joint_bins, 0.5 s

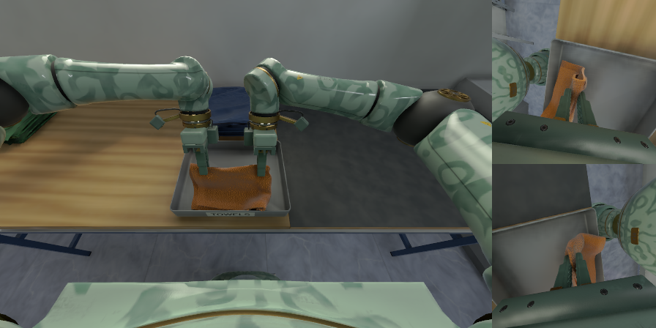R joints 91 18 -86 93 -116 120 125, 402 -40 98, -41 0 -91, -91 0 41, 9. L joints 104 29 -103 99 149 -106 10, 407 113 99, -41 -1 -91, 91 0 -41, 13. Torso joints 289. Base. Head 0 55. Camera 158 0 473, 57 0 -82, 0 -100 0

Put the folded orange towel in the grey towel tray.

125 119 119 97 126 122 107 10 115 118 128 96 121 124 111 18 128 128 128 128 128 128
